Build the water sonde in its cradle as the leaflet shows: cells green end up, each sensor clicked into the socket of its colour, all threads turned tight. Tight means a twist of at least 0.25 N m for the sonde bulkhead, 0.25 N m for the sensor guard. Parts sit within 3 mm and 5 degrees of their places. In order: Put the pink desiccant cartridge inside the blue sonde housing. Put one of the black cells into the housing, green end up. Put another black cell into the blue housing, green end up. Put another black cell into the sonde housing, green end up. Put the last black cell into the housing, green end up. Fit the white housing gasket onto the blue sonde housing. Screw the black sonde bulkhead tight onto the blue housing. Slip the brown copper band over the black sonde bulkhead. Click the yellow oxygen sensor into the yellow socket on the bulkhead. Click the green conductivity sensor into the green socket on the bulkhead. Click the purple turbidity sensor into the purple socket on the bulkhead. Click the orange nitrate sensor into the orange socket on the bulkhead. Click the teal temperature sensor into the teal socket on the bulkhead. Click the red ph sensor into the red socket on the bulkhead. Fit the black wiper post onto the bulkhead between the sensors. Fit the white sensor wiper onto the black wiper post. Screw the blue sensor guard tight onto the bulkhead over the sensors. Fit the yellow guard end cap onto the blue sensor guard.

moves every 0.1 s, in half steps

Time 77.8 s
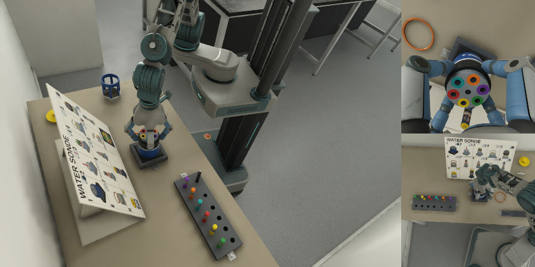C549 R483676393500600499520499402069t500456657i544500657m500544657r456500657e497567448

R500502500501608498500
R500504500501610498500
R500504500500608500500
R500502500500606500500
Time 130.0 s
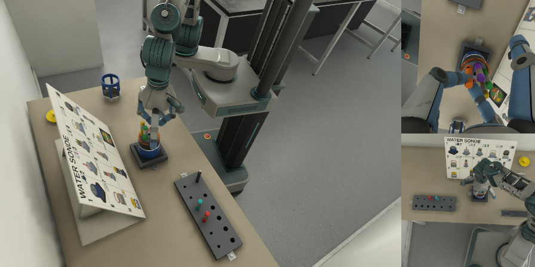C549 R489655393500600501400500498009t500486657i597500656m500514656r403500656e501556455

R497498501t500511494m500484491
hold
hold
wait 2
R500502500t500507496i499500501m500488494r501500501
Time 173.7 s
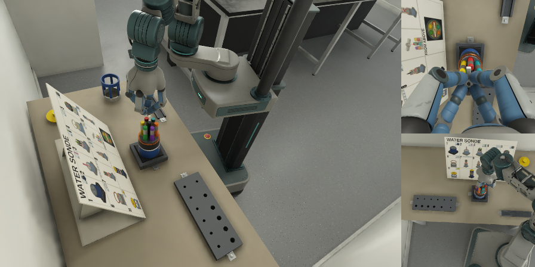C549 R482643394499600500597501477012t500486657i516500656m500516656r485500656e501554461

R527534484e498512484
R508534495
R500518500
hold
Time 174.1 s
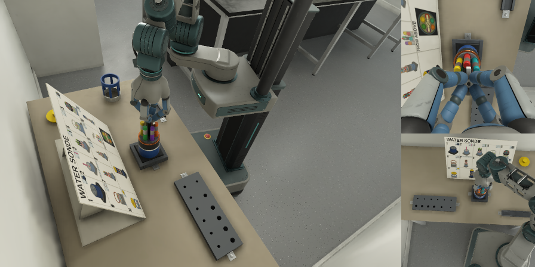C549 R484649393500600499597500478012t500486657i516500656m500516656r485500656e500556458

hold
hold
hold
hold
R496502499
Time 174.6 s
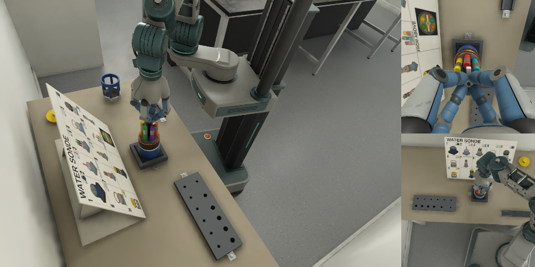C549 R484649393500600499597500478012t500486657i516500656m500516656r485500656e500556458

R494506498
R497510498
R498510499
R500510500
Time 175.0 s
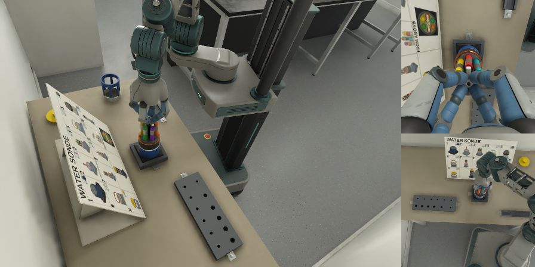C549 R483651392500600499597500478012t500486657i516500656m500516656r485500656e500556457

R500510500
R500500500
hold
hold
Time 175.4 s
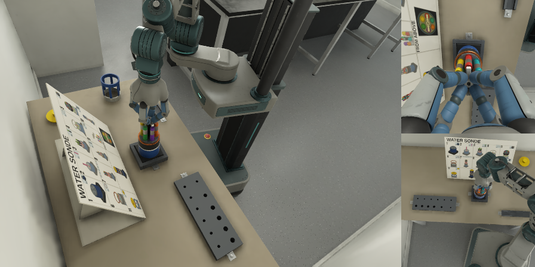C549 R483651393500600499597500478012t500486657i516500656m500516656r485500656e500556457

hold
hold
Rt500511494i488499494r513499493
hold
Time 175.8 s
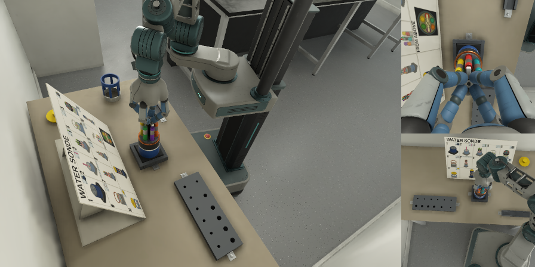C549 R483651392500600499597500478011t500486657i516500656m500516657r485500656e500556457

R500502500
R501506503
R501506503
hold
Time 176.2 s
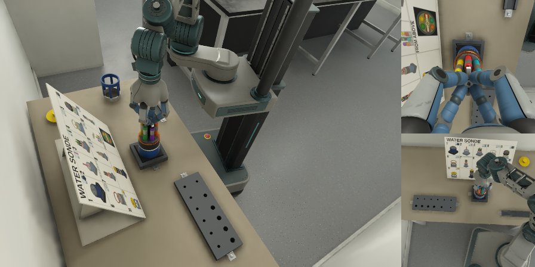C549 R483652393500600499597500478011t500486657i516500656m500516657r486500656e500556457

hold
R500502500t500512493i485499492m500482490r516499491
R500506500t500519488i474499484m500472482r526499483
R500510500t500522485i470499479m500467477r531499478
R499510502r531499478
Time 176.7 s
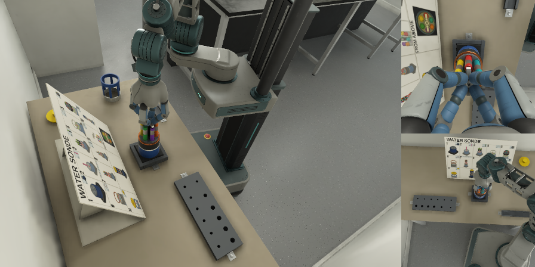C549 R483653392500600499597500478010t500487656i515500655m500515656r486500656e500557456

R501514503t500522486i471499480r531499478
R501518503i471499481r531499478
R499520502
R499524502i470500479
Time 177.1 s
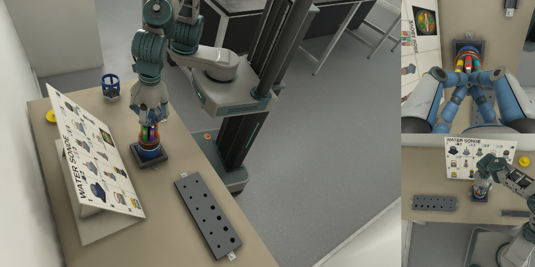C549 R483653392500600499597500478010t500487656i515500655m500515656r486500656e500557456

hold
hold
R499512502t500516491i478500486m500476485r523500485
R499502502502498501500t500505498i493500497m500493497r507500497
R499502502t500499500i501500500m500501500r499500500
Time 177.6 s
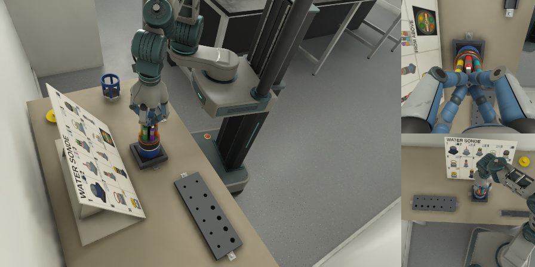C549 R483653392500600499598500478011t500486656i515500655m500515656r486500656e500557456

R501498503t500497500i503500500m500503500r497500500
R499478502t500494500i505500500m500505500r495500500
R497456505t500479500i521500501m500520500r480500500
R489452517t500468500i532500501m500531500r468500500
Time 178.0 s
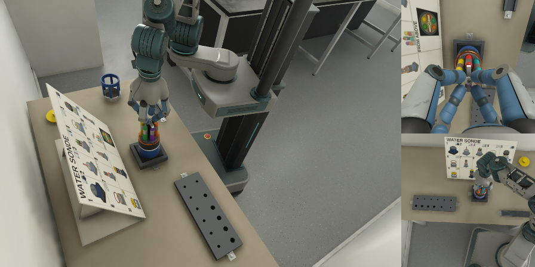C549 R483648393499600499598500478025t500478657i522500656m500522657r479500657e500556458

R477466535t500465501i536500502m500535501r464500501
R456488564i525500500
R440506589i513500500
R431518603
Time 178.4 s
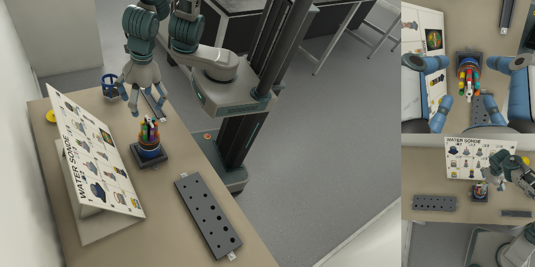C549 R474645406500600499598500478092t500444658i555500657m500555658r445500658e500554469

R429526606
R429530606
R430534605500498500500
R431536603
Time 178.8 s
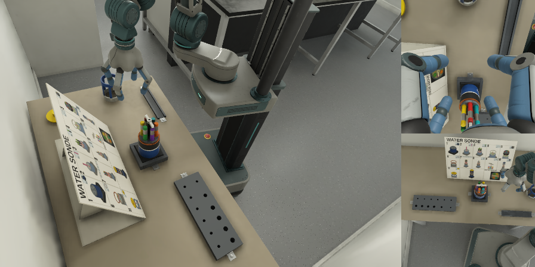C549 R458651429500600499598500479095t500443658i556500657m500557657r443500658e499554480

R431538603
R431538603502500501500
R431538603
R435536596
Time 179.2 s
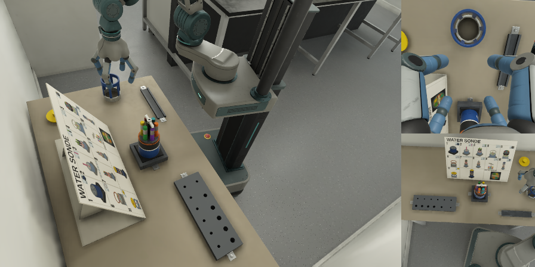C549 R443659451500600499598499480095t500443658i556500657m500557657r443500658e493555486

R443534584
R456528564
R469518544
R485508523
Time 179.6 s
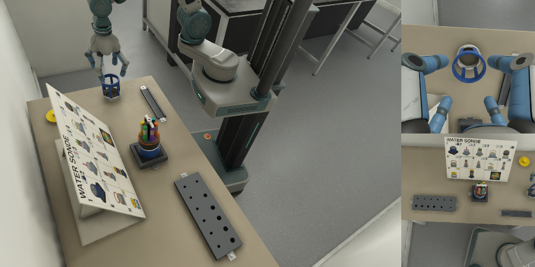C549 R433665465500600499598499480095t500443658i556500657m500557657r443500658e487558489

R496502507
hold
hold
hold
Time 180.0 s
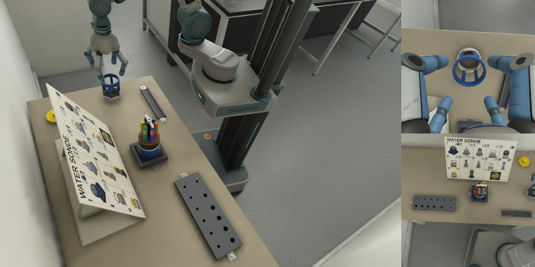C549 R432666466500600499598500480095t500443658i556500657m500557657r443500658e487558490

R500500500
R501514498
R504538498e485514497
R507554497500498500500
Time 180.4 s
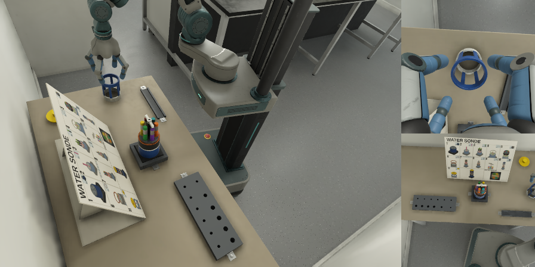C549 R433671466500600500598500480095t500443658i556500657m500557657r443500658e485560489

R504554501
R501540498
R500518500
hold
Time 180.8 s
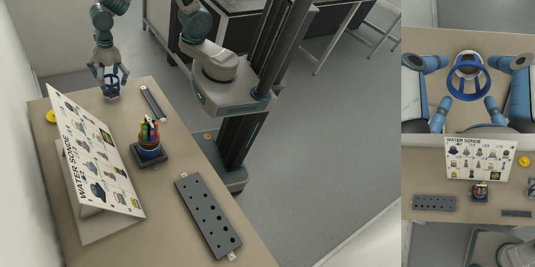C549 R433678466500600499598500480095t500443658i556500657m500557657r443500658e481563487

hold
hold
Rt500505500i495500500m500495500r505500500
hold
Rt500505500i495500500m500495500r505500500
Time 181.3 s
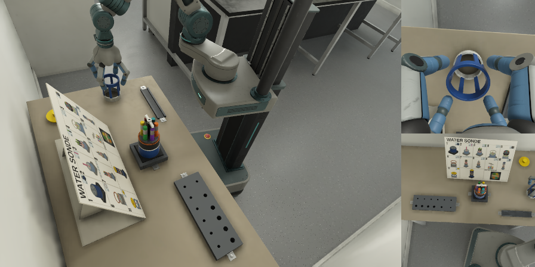C549 R433678466500600499598500480089t500447658i554500657m500554658r446500658e481563488

Rt500505500i495500500m500495500r505500500
Rt500505500i495500500m500495500r505500500
Rt500505500i495500500m500495500r505500500
Rt500505500i495500500m500495500r505500500
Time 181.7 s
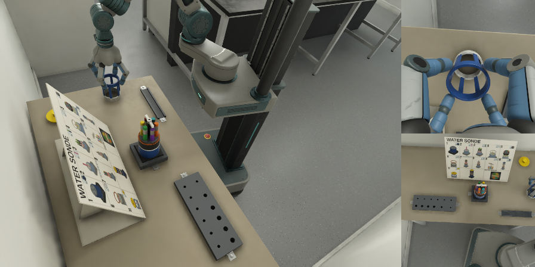C549 R433678466500600499598500480079t500452658i549500657m500549658r450500658e481563488

Rt500505500i495500500m500495500r505500500
Rt500505500i495500500m500495500r505500500
Rt500501500i499500500m500499500r501500500
Rt500509498i486500497m500486497r514500497
Rt500518494i474500491m500473491r527500491
Rt500524491i465500486m500464486r536500486
hold
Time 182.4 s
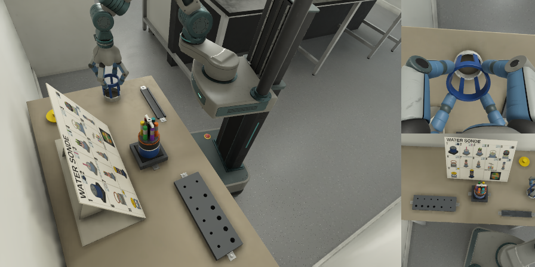C549 R433678466500600499598500480069t500457657i544500657m500545657r456500657e481563488

R501486498i466500487r534500487
R502462497500498500500t500522493
R512440482500492500500
R527426458500482500500
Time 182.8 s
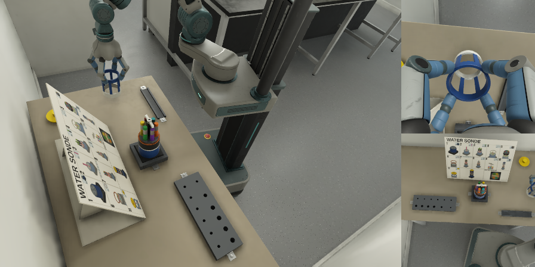C549 R434670464500600499599500483069t500457657i544500657m500545657r456500657e485560489

R543420437500474500500
R552420424500468500500
R557422416501464498500
R559426409501462498500
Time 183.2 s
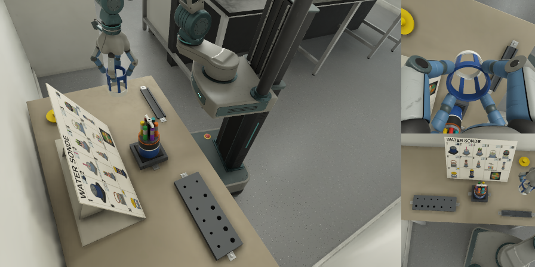C549 R445653449499600499600501506069t500457657i544500657m500545657r456500657e497554487

R560430408501462498500
R562432409500460500500
R563434407500458500500
R564436405501458498500
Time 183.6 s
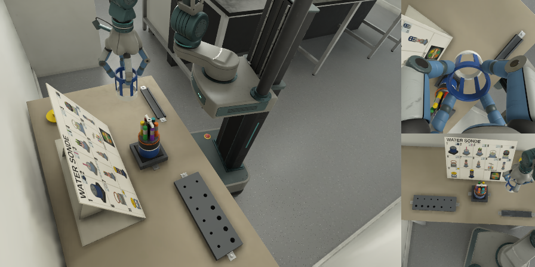C549 R460636427499600500592501539069t500457657i544500657m500545657r456500657e502553484

R563440403499460497500
R563442403498462499500
R564446405500464500500
R564452405500466500500
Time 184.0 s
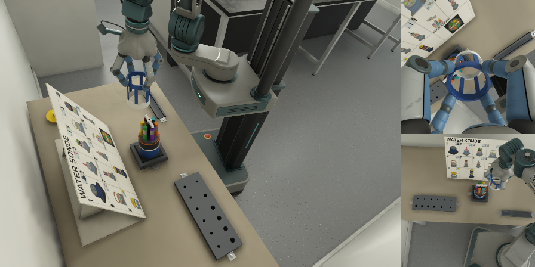C549 R475624406499600500578501563069t500457657i544500657m500545657r456500657e502552474

R557468416500472500500
R546484432500480500500
R530504453498488499500
R515526477498494499500
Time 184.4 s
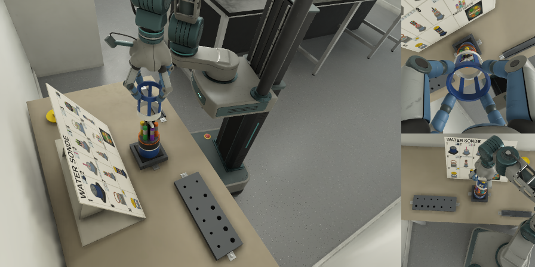C549 R484622393499600500568501573069t500457657i544500657m500545657r456500657e502553464

R504528493
R499514502500498500500
hold
hold
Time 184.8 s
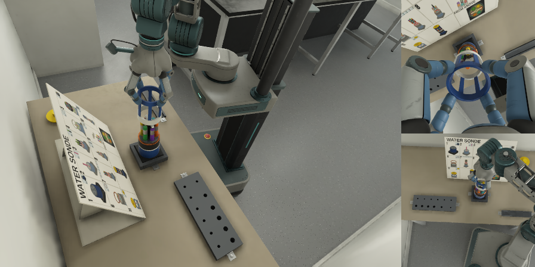C549 R484625393499600500568501574069t500457657i544500657m500545657r456500657e502553463

R498518499
R499538497
R499548497
R500550500
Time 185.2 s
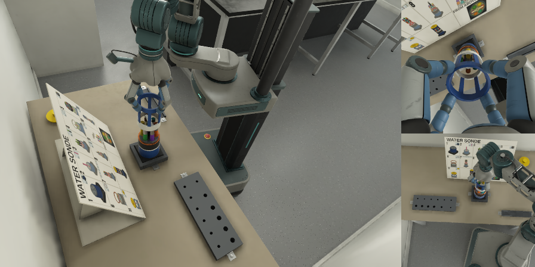C549 R483634392499600500568501574069t500457657i544500657m500545657r456500657e502554461

R500552500
R500552500
R500548500
R500540500e495510492
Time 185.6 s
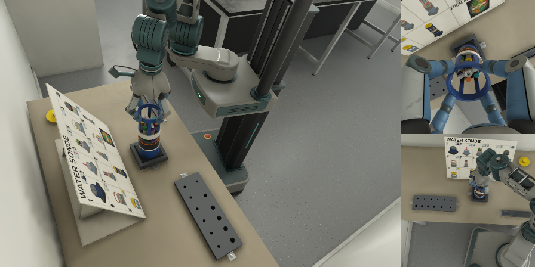C549 R483645392499600500568501574069t500457657i544500657m500545657r456500657e501555459

R500522500e496510495
hold
hold
hold
hold
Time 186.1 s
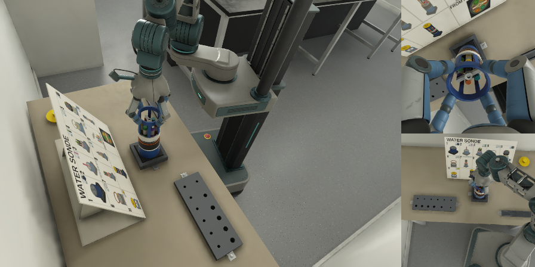C549 R483646392499600500568501574069t500457657i544500657m500545657r456500657e500556458

R502502501
R502504501
R500508500
R500510500
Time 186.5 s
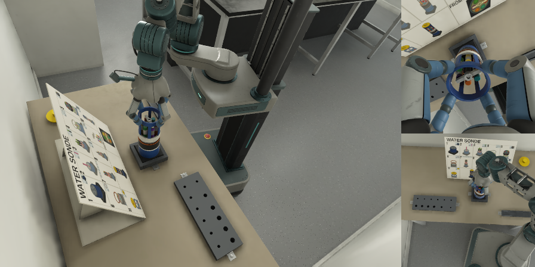C549 R484648392499600500568501574069t500457657i544500657m500545657r456500657e500556458

R500510500
R500508500
R500500500
R502498501
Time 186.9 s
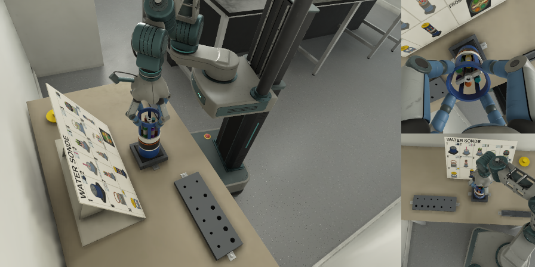C549 R483648392500600500568500574069t500457657i544500657m500545657r456500657e500557458

hold
hold
hold
hold
hold
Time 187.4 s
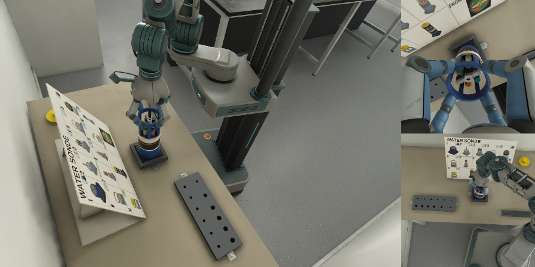C549 R483648392500600500568500574069t500457657i544500657m500545657r456500657e500557458

R500500500500506500500
R500502500500540500500
R500502500500580500500
R502504501500600500500
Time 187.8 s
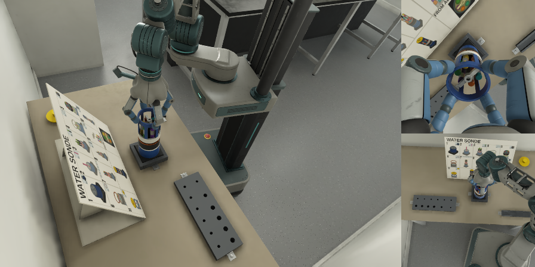C549 R483648392500600500591500542069t500457657i544500657m500544657r456500657e500556457

R502504501500606500500
R502502501500606500500
R503502499500604500500t500521494i466501487r534501487
R503504499500604500500
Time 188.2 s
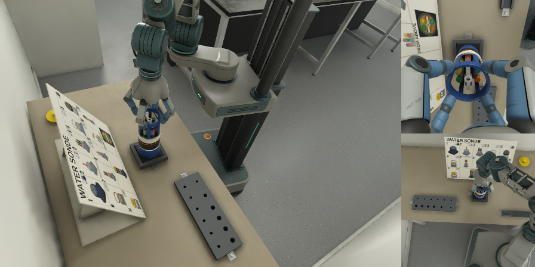C549 R483649392500600499594500465069t500456657i544500657m500544657r456500657e500556457

R500504500500606500500
R503502499500606500500
R503502499500606500500
R500502500499604497500
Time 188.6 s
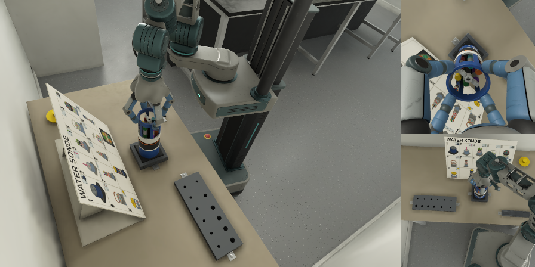C549 R483649392499600499541500409069t500456657i544500657m500544657r456500657e501555457

R501502498499604497500
R501502498500606500500
R501504498500606500500
R500502500498604499500
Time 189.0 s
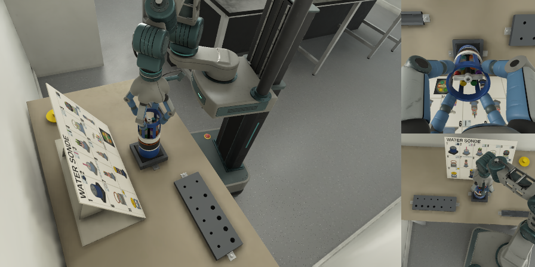C549 R483649392499600499464499407069t500457657i544500657m500544657r456500657e501555457

R500502500498604499500
R500502500499606497500
R500502500499606497500
R500502500500606500500
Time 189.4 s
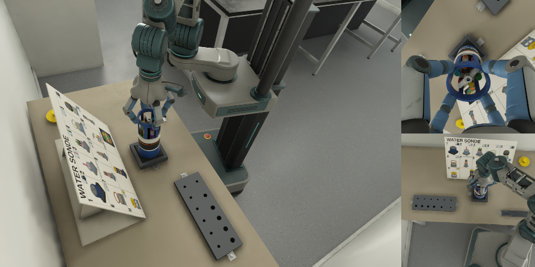C549 R483649392500600500408500460069t500457657i544500657m500544657r456500657e501554456

R500502500500606500500
R500504500498604499500
R500502500498604499500
R500502500498606499500
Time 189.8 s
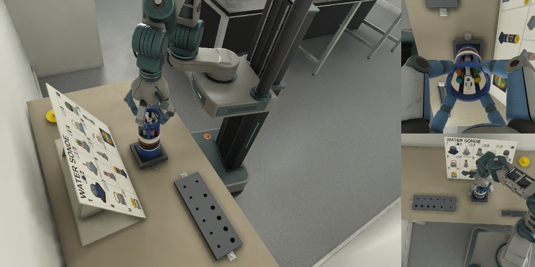C549 R484649392500600500407500537069t500457657i544500657m500545657r456500657e502554456

R500502500498606499500
R500502500498606499500
R500502500500606500500
R502502501500606500500
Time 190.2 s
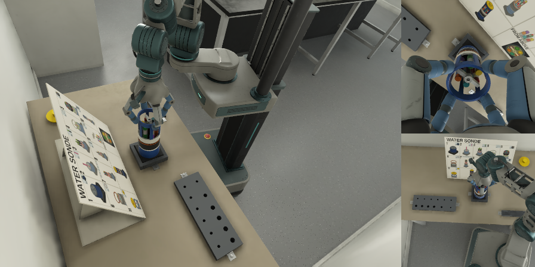C549 R483649392500600500461500592069t500457657i544500657m500544657r456500657e502553455

R502502501498600499500
R502502501497564501500
R500502500500524500500
R500502500500504500500
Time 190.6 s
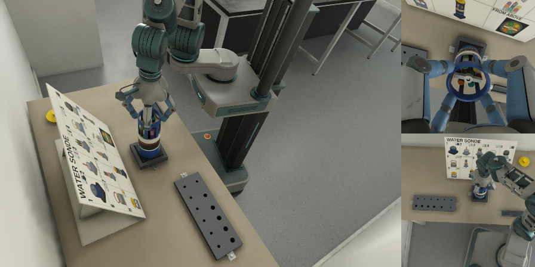C549 R483649392500600500500500600069t500456657i544500657m500544657r456500657e503553455

hold
Rt500517495i472501490m501472490r528501490
Rt500507498i489500497m500489497r511500497
R502500501t500499500i501500500m500501500r499500500
R502498501t500497500i503500500m500503500r497500500
R502498501500492500500t500495500i504500500m500505500r495500500
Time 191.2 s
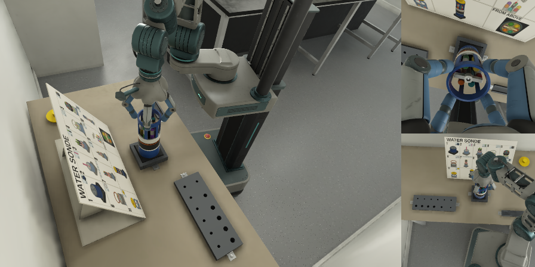C549 R483649392500600499499501600073t500455657i546500657m500546657r455500657e503553455

R500500500500456500500t500495500i505500500m500505500r494500500
R500500500499414502500t500495500i505500500
R497500501499390502500t500498500i503500500m500502500r497500500
R499500502500384500500i501500500r499500500
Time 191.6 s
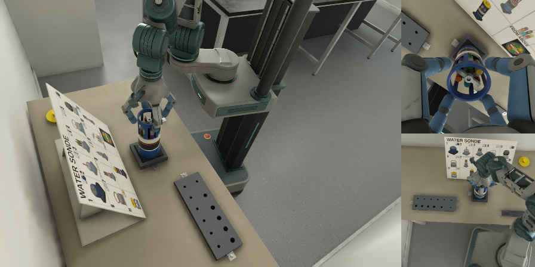C549 R484649392500600499448500585083t500449657i551500657m500551657r449500657e503553455

R500500500500384500500
R500500500500384500500
R500498500499384502500
R500500500499384502500
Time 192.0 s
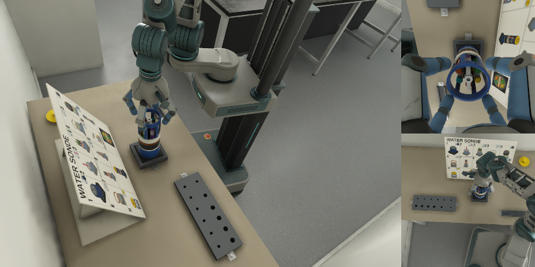C549 R484649392500600499401500515083t500449657i552500657m500551657r449500657e502554456

R500500500502386501500
R500500500502386501500
R498500499500384500500
R498500499500384500500
